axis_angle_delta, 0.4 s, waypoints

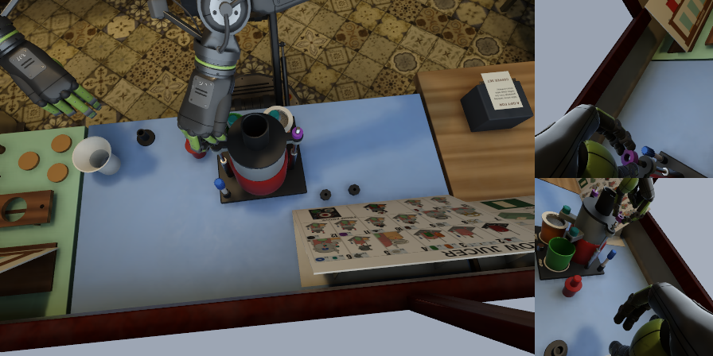R 361 -340 1013, 1 1 -100, 76 64 1, 21, tips 15 29 124, 24 65 125, 6 65 125, -10 40 66, -21 39 59. L 479 -88 1040, 2 1 -100, -84 54 -1, 13, tips 15 -30 125, 24 -57 125, 7 -59 125, -10 -43 56, -22 -41 51. Base. Camera 722 1 1513, -29 2 -96, 13 99 -2

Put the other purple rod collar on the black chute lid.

right position: 0.0 0.0 0.0; gripper: 2.1; index: 0.0 0.1 0.0; middle: 0.0 0.0 0.0; ring: 0.0 0.0 0.0; little: 0.0 0.0 0.0
left position: -0.1 0.1 -0.6; rotation: 1.00 -0.08 0.00 0.8; gripper: 0.0; thumb: 0.1 -1.3 -0.3; index: -0.2 0.6 -0.2; middle: 0.0 0.7 -0.3; ring: 0.0 0.0 0.0; little: 0.0 0.0 0.0
base: 0.0 0.0 0.0
